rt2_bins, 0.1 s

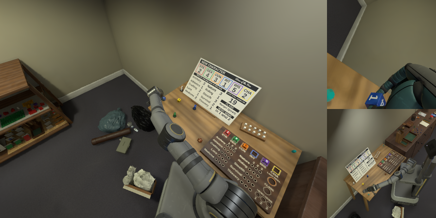R 593 374 808, 21 -39 -89, 88 48 0, 9, tips 12 24 104, 13 53 105, 6 36 56. Base. Camera 11 183 1483, 58 19 -80, 31 -95 0

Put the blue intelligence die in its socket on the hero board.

0 128 111 131 137 132 109 255 128 128 128 128 128 128 128 128 127 128 128 128
